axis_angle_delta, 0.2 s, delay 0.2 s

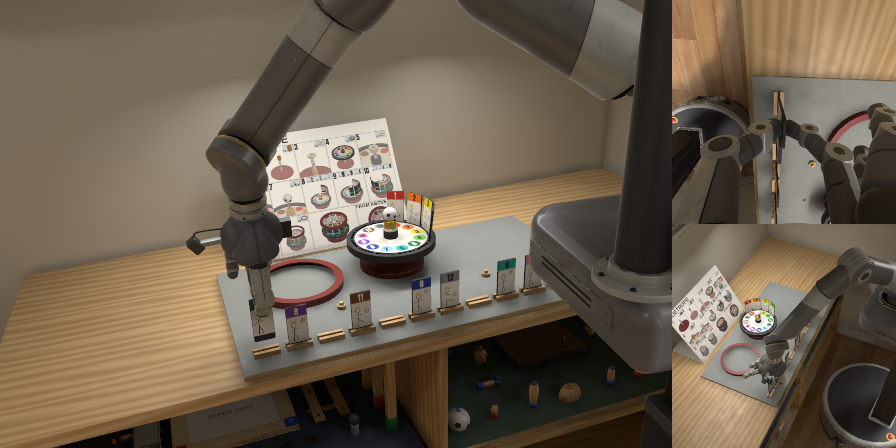R 379 540 881, 11 1 -99, 99 12 11, 0, tips 0 -13 174, 30 107 170, 0 8 177, -30 107 170. Base. Camera -548 529 1414, 91 -13 -40, -17 -98 -7

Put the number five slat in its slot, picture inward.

position: 1.4 -2.5 7.0; rotation: -0.01 0.03 -1.00 10.2; thumb: 0.0 1.9 -1.0; index: 0.0 -1.0 0.5; middle: 0.0 -3.0 -1.8; ring: 0.0 -1.0 0.5
base: 0.0 0.0 0.0
